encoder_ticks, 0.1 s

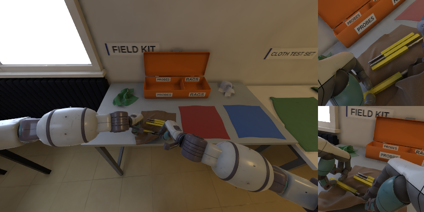R joints 49 47 -61 134 5 -62 85, 543 -14 868, 18 44 -88, 98 1 20, 0, tips 20 48 154, 31 63 155, 6 63 154. L joints 88 53 -95 123 28 -63 73, 605 127 825, -1 0 -100, -98 22 1, 1, tips 24 -41 133, 27 -70 136, 8 -55 79. Torso joints 482. Base. Head 0 45. Camera 196 0 1448, 71 0 -71, 0 -100 0
2601,2583,1359,3570,2100,1344,3010,0,20,48,154,31,63,155,6,63,154,3054,2657,966,3450,2370,1333,2879,1,24,-41,133,27,-70,136,8,-55,79,482,0,0,2048,2049,2561

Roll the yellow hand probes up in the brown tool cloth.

2601,2583,1359,3570,2100,1344,3010,0,23,66,148,29,50,151,7,58,152,3054,2665,967,3451,2373,1340,2874,0,25,-46,131,28,-65,134,8,-55,79,482,0,0,2048,2049,2560
